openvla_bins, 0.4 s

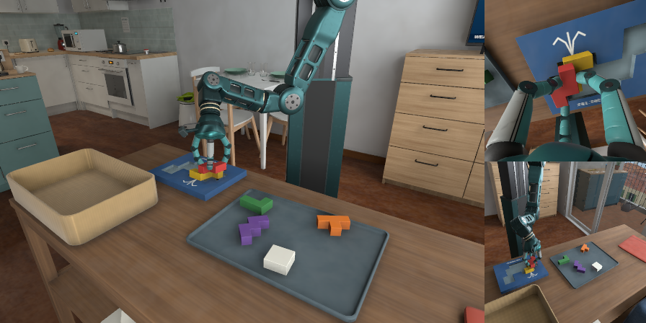R -103 7 962, -6 91 41, -13 -41 90, 47, tips 0 -13 152, 24 14 154, -48 27 153. Base. Camera 475, -2 -91 -42

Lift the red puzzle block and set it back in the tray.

129 135 131 128 128 128 56 128 128 128 128 128 128 128 128 128 128 128 128
